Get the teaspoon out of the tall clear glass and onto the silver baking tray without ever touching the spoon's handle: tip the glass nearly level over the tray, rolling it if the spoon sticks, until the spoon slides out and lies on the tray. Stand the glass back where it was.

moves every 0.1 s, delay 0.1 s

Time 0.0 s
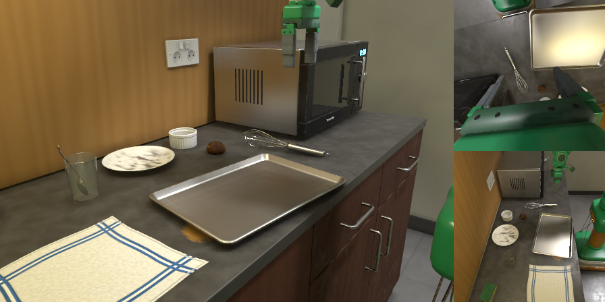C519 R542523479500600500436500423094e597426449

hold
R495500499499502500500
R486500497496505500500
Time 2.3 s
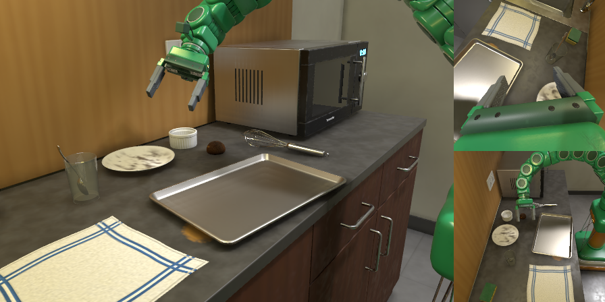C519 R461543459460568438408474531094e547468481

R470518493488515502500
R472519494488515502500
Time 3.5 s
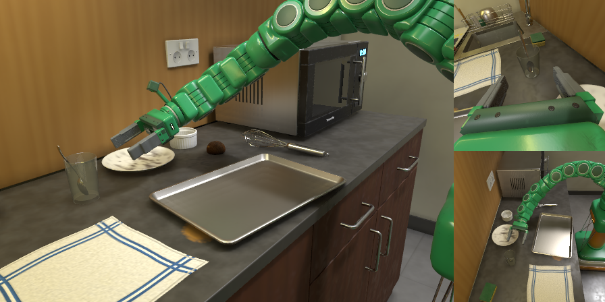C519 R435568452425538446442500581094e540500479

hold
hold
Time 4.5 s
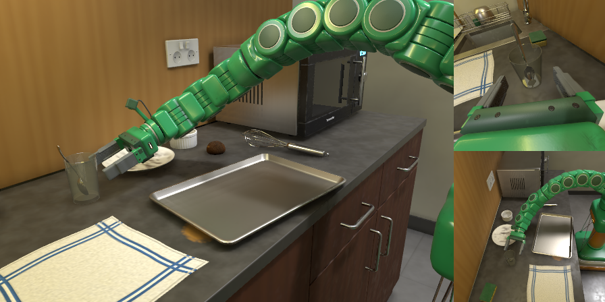C519 R420577441425537446442500581094e526511466

R476513482
R481508489
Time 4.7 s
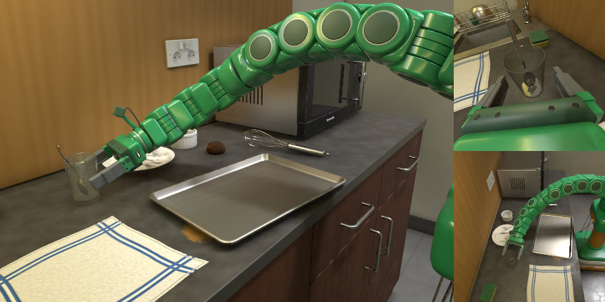C519 R415579437425537446442500581094e521515461

R487508491
R494504495
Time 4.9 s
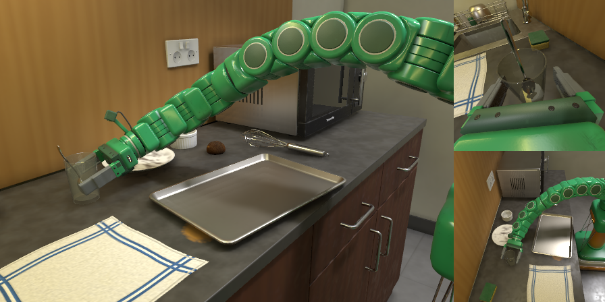C519 R412582435425538446442500581094e519518458

hold
hold
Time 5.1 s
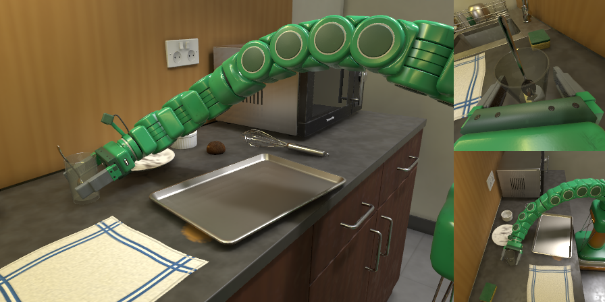C519 R412582435424537446442500582094e518518458

R500500500500500500460
R500500500500500500460
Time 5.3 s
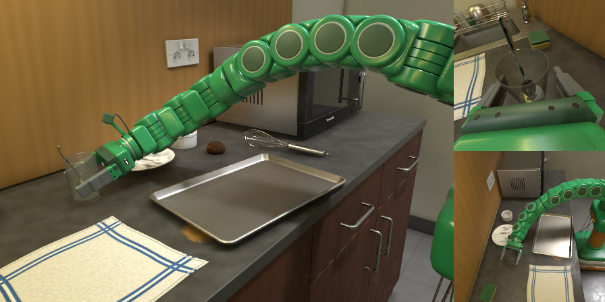C519 R412582435424537446442500582086e518518458

R500499500500500500460
R500499500500500500460
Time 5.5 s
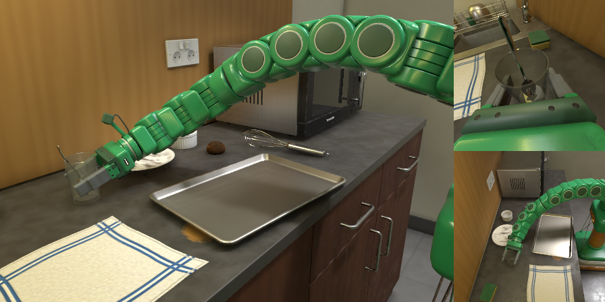C519 R412582435424537446442500582067e518518458

R500499500500500500490
R500499500500500500490
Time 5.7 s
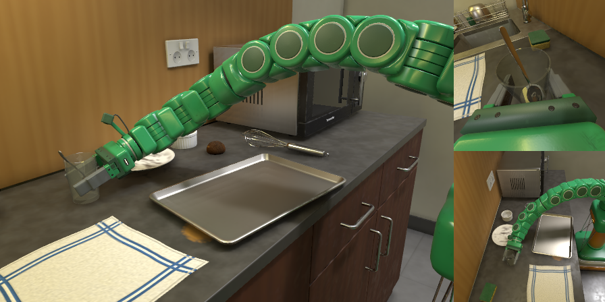C519 R412582435424538446442500582067e518518458

R500498500500500500490
R500493501
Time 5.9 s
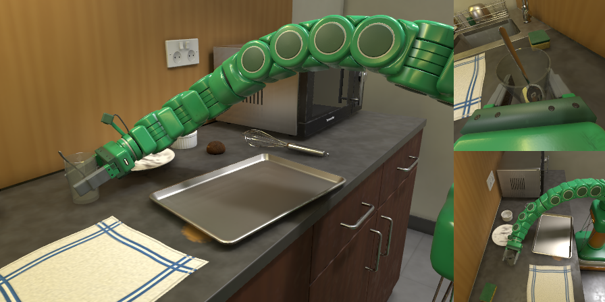C519 R412582435424538446442500582067e518518458

R500487501
R501481500
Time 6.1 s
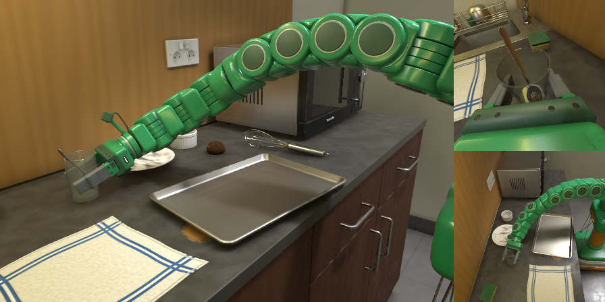C519 R411579435424537446442500582067e519516458

R501479500
R500483500
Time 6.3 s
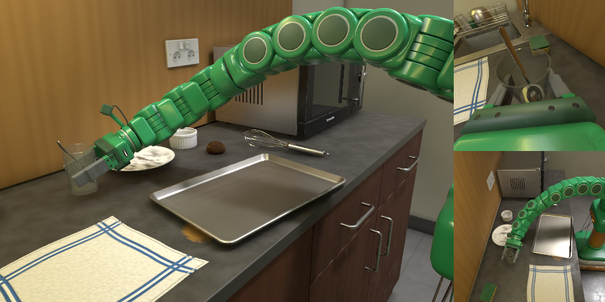C519 R412574435424537446442500582067e519512459

R500489500
R501494500
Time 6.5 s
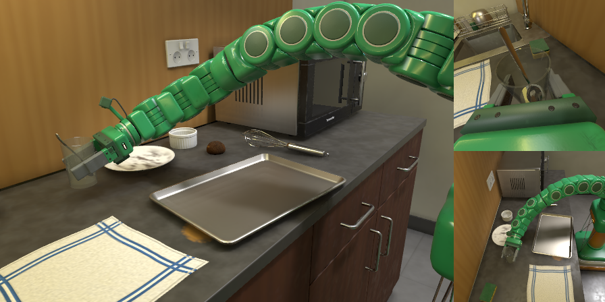C519 R411572435424538446442500582067e520510459

hold
hold
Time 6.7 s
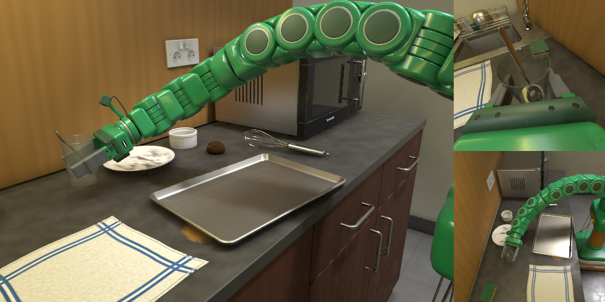C519 R412571435424538446442500582067e520510459

hold
R511498501501498499500
R523496503502495498500
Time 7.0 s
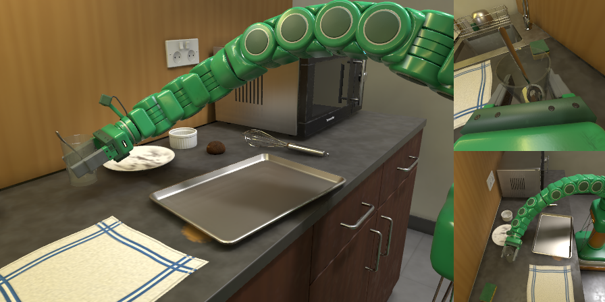C519 R412571435425538446442500581067e521509460

R535495506503492497500
R543496509504490495500
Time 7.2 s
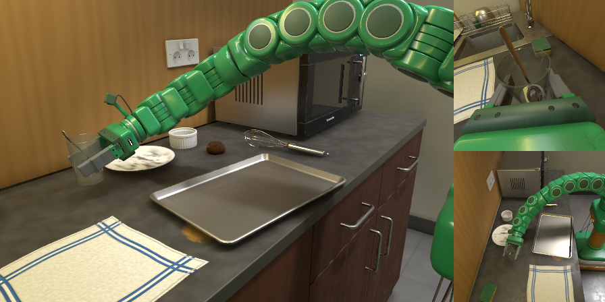C519 R418570436428540444439500579067e525504465

R549497509505489493500
R550497510507488493500
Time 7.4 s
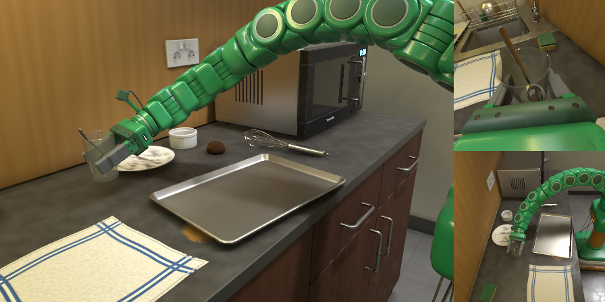C519 R428570438433545440433500574067e530498470

R550499510508488492500
R550500510508488491500
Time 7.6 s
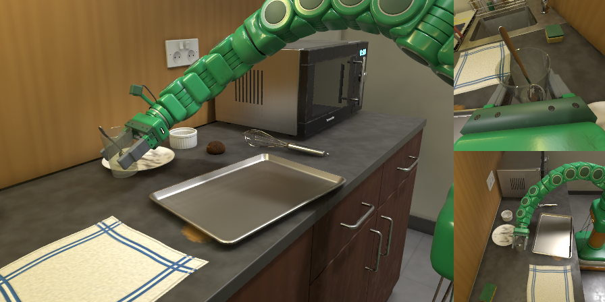C519 R439570440441551438427499568067e534492474

R549499511510488491500
R548502511511489492500
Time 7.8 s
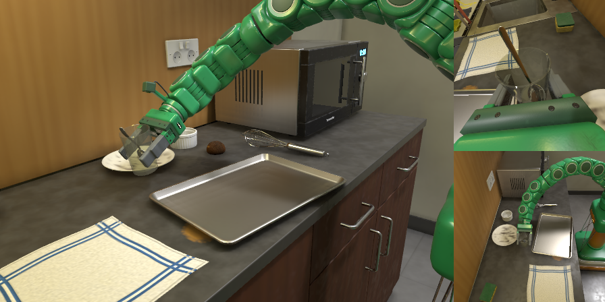C519 R450569442449559437422499562067e538485476

R546502510511489492500
R544501511512489491500
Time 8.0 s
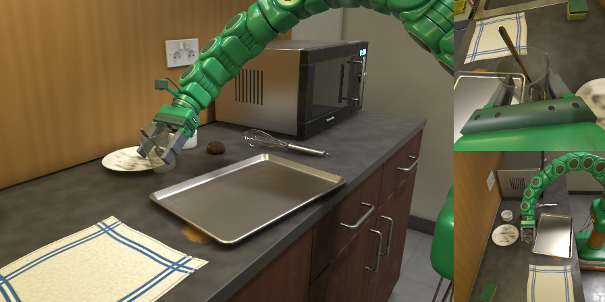C519 R460570444458566438417499556067e542480476

R542503511513490491500
R541505510513491492500
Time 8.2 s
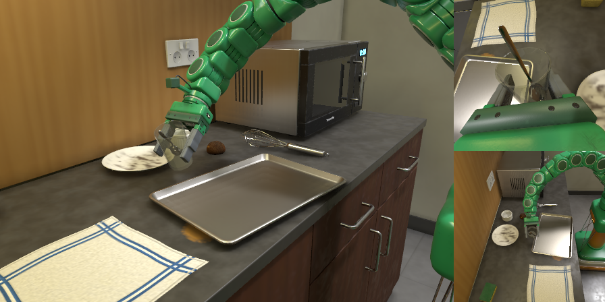C519 R469570447467574442413499549067e544474474

R539504510513491492500
R536503510514491492500
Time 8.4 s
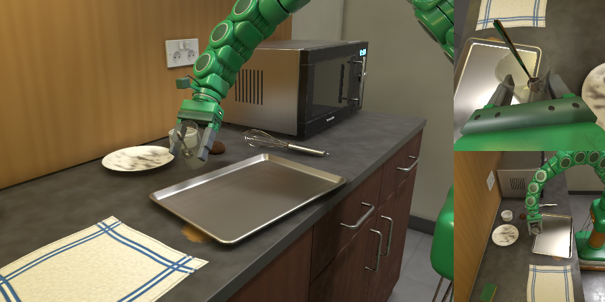C519 R478571449474581447410499543067e546470470

R533505511515491493500
R531506511516492494500
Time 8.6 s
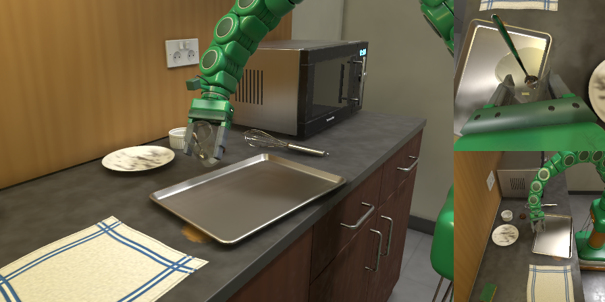C519 R486572451482587455407500537067e547466465

R529505510516493494500
R526504508516494494500
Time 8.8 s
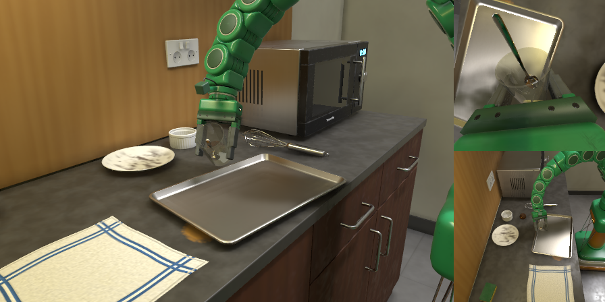C519 R492573453487593465405499532067e549463459

R524505509517494494500
R521505509517494494500
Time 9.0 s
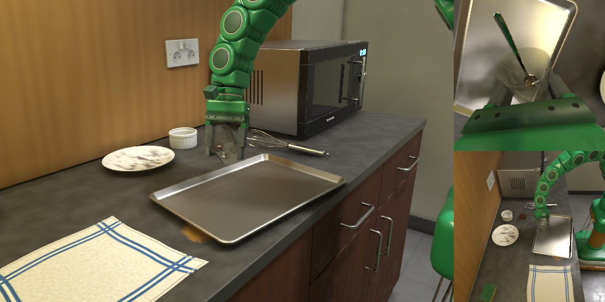C519 R498574455493597476404499527067e549461451

R518505508517495495500
R515505508518496496500
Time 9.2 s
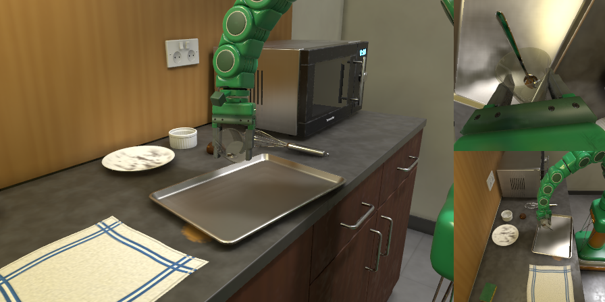C519 R502576457497599488403500523067e549461442

R513504508518496496500
R511504507518497496500
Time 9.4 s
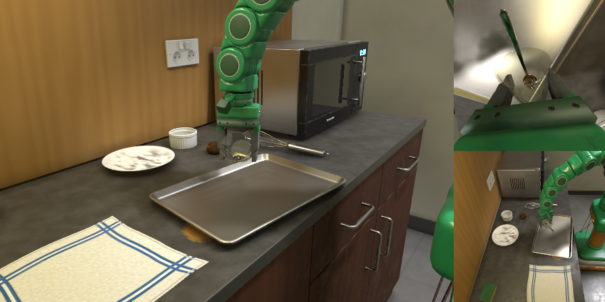C519 R505577459500600501402499520067e549462432

R508505506518498496500
R504504505518499496500
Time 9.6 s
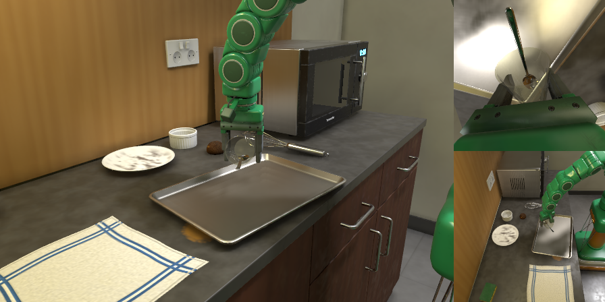C519 R507578460502599515402500518067e549466422

R501501503517499496500
R501498500517500497500
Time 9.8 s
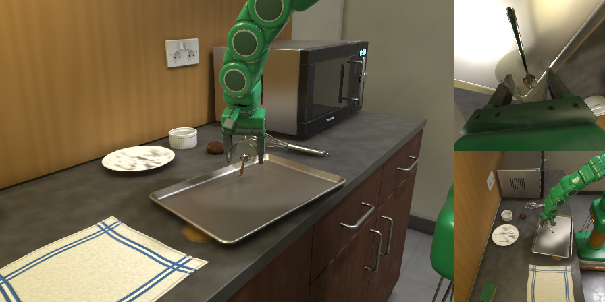C519 R508579461505596528401500517067e548470412

R501498499516500497500
R500498499515500497500e501523467
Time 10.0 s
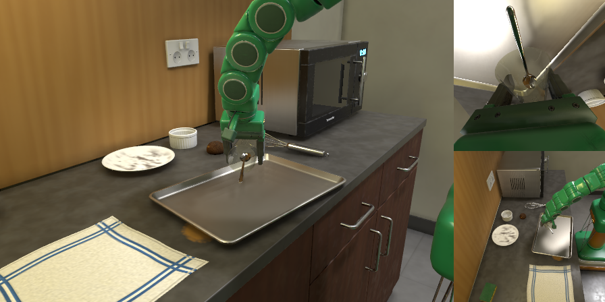C519 R508579461507592540401500517067e549476403

R500498499514500497500e500519474
R499497498512500498500e499514480
